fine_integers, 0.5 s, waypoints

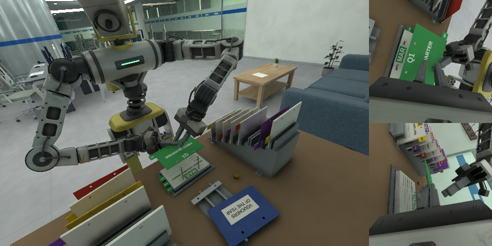R 315 29 103, 69 72 0, 0 0 100, 1. L 358 25 148, -30 -43 -85, -92 -10 37, 19. Base. Camera 795 -216 544, -71 45 -54, 59 80 -11
31477,2861,10264,7115,17699,17753,114,35791,2490,14826,19934,-16577,621,1921,0,0,0

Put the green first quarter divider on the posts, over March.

33586,2881,9592,6786,17558,17805,0,34609,6338,15289,20395,-17483,494,1921,-3,0,-1
